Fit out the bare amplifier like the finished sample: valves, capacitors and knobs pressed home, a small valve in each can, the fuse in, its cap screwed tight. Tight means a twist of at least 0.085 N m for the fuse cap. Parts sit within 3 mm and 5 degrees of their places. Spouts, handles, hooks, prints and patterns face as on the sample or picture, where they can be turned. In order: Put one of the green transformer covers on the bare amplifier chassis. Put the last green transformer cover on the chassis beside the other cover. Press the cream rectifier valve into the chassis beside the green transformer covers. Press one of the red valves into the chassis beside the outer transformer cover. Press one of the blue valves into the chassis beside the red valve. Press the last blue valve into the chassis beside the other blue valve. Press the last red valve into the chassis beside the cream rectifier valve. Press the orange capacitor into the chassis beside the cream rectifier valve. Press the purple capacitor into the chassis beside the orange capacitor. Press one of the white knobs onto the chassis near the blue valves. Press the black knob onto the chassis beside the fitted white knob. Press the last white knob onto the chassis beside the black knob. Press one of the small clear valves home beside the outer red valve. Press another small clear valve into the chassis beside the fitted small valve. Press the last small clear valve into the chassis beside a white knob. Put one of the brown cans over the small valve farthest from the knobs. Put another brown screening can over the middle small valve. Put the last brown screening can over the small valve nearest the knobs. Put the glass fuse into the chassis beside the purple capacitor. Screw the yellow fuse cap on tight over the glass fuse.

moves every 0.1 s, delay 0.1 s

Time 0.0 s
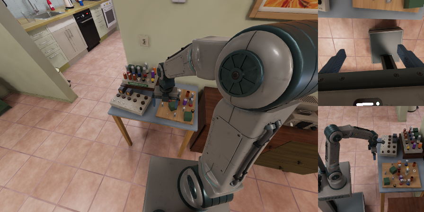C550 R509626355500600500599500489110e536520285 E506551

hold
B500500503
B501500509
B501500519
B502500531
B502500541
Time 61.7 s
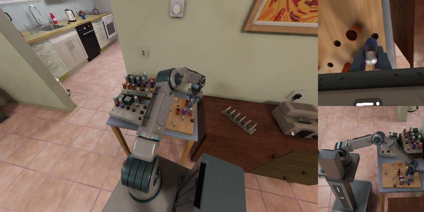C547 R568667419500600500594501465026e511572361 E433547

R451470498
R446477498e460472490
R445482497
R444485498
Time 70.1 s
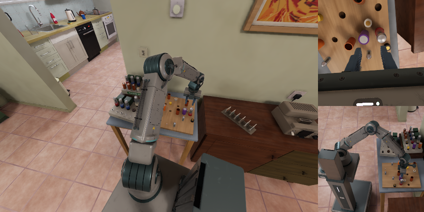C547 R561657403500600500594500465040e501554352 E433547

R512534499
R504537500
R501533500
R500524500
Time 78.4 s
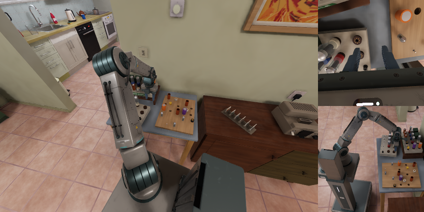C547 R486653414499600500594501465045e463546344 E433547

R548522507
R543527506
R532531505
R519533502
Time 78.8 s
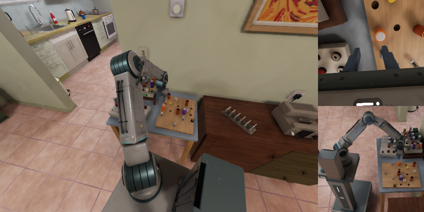C547 R506662416499600500594501465045e472553353 E433547

R508535501
R502530500
R500522500
R500512500
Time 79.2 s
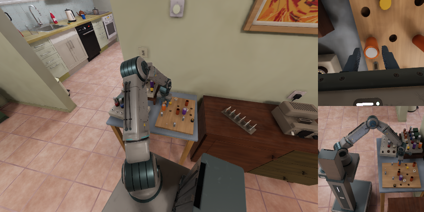C547 R511676417499600500594501465045e477561359 E433547

hold
hold
hold
R500500500500500500460
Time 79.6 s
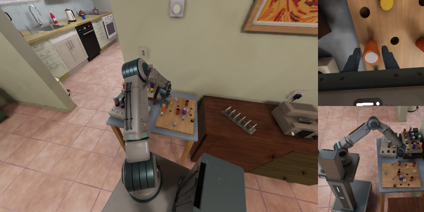C547 R511679417499600500594501465045e477562360 E433547

R500500500500500500460
R500500500500500500468
hold
R500496500
R500490500
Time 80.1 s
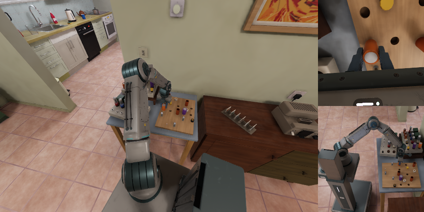C547 R511679417499600500594501465031e477562360 E433547

R497481500
R494471499
R484466499
R472468499
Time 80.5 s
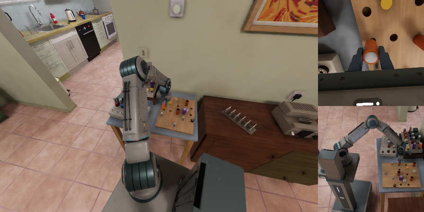C547 R510672417499600500594501465031e476558357 E433547

R460476499
R453485498
R450492498
R448496498
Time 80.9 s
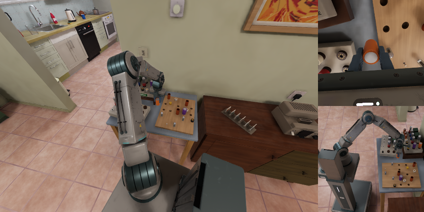C547 R495662417500600500594500465031e467552351 E433547

R452499498
R459503498
R471506498
R483507499
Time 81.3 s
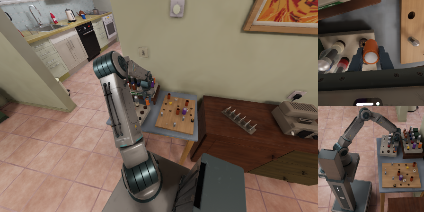C546 R476661416500600500594500465031e458551347 E433547

R492506499
hold
hold
hold
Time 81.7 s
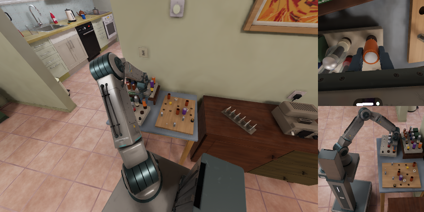C547 R471664415500600500594500465031e455552347 E433547

R501504501500500499500
R501508501
R501511500
R501511499
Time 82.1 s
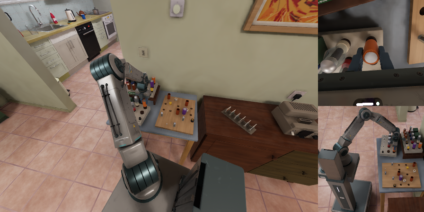C547 R471666416500600500594499465031e455553347 E433547

R501509499
R500510500e495507504
R501511501
R500513501
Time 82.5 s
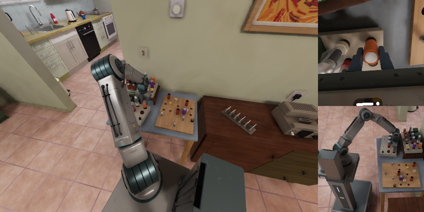C546 R471667416500600500594500465031e455554349 E433547

R500514500
R500516500
hold
hold
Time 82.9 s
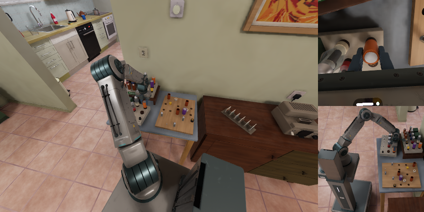C546 R471668416500600500594500465031e454555350 E433547

hold
hold
R501510501
R501506501
R501501501
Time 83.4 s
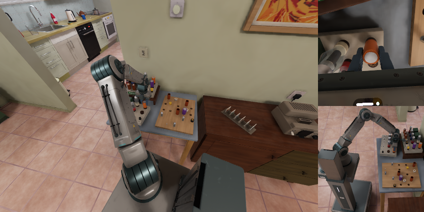C546 R471668416500600500594500465031e454555350 E433547

R501498500
R501497500
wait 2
R501499501
R501501500
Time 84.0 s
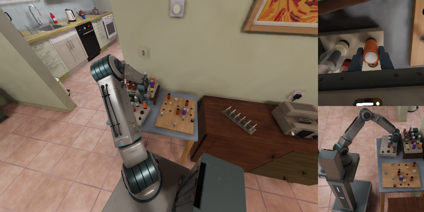C547 R471668415500600500594500465031e454555349 E433547

R501504500
R501506500
R501508500
R500511501
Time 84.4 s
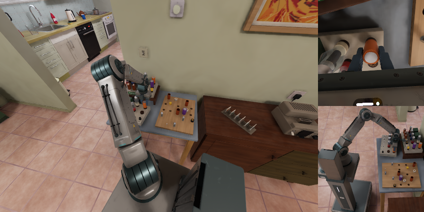C546 R471668416500600500594500465031e454555349 E433547

R500513501
R500515501
hold
hold
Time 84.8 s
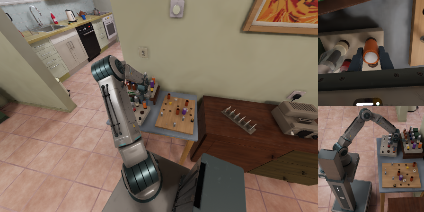C546 R471669416500600500594500465031e454555350 E433547

R501511500
R501507500
R501502501
R501498501
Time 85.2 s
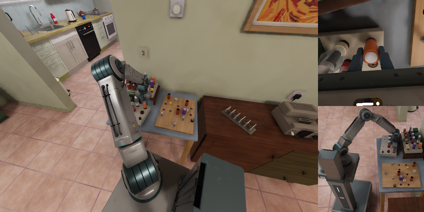C546 R471669416500600500594500465031e454555350 E433547

R501497501
hold
hold
R501497501501501499510
R501497501501501499508
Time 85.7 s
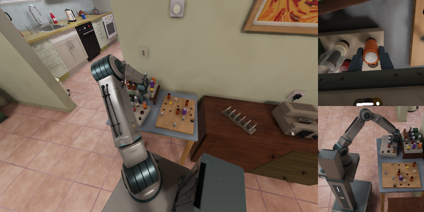C547 R471669415500600500594500465031e454555349 E433547

hold
R499500499
R499497499
R500489500
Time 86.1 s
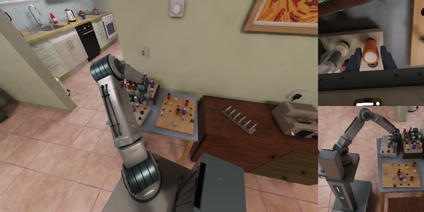C547 R472668416501600500593500464039e454554348 E433547

R500479500
R501469500
R508468498
R521473497
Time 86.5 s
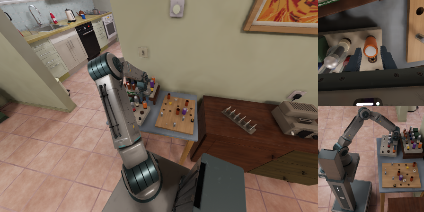C547 R472660416501600500593499464039e454551345 E433547

R536484496
R548493495499500501500
R554500494
R556505493
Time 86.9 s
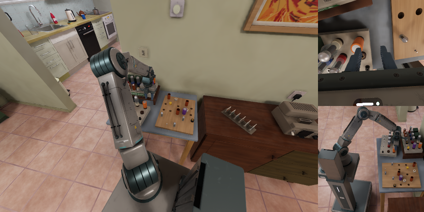C546 R485652414500600500593500464039e461546343 E433547

R555507493500499500506
R556508493
R556508494
R556508494
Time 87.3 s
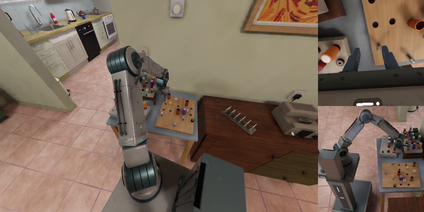C547 R508655411500600500594500465045e473547347 E433547

R555508494
R556508493
R555510493e529513511
R555513494
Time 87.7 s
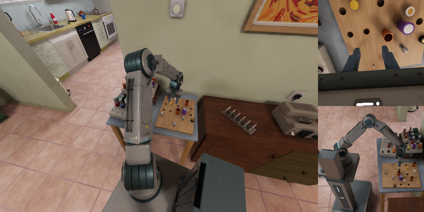C547 R531658409499600500594500465045e486550351 E433547

R548519494
R538525495
R524531497
R511535499
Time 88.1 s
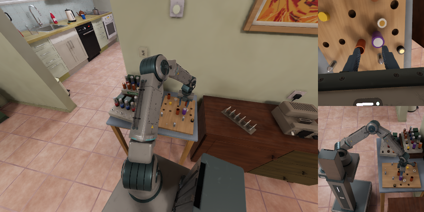C547 R550666406499600500594501465045e498557356 E433547

R502532500
R499523500
R499513500
hold
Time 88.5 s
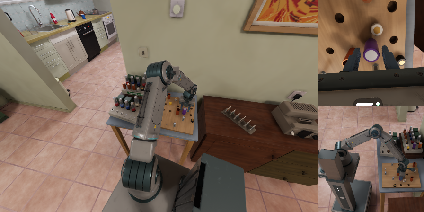C547 R553678406500600500594500465045e502564360 E433547

hold
hold
R500500499
R501500499500500500460
R501499499500500500460
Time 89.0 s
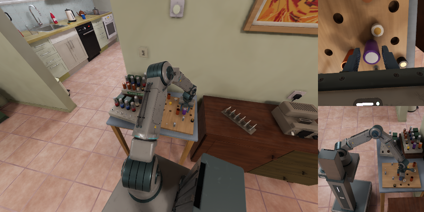C547 R553679406500600500594500465045e503565360 E433547

R500499499500500500460
hold
R500500500500500500460
hold
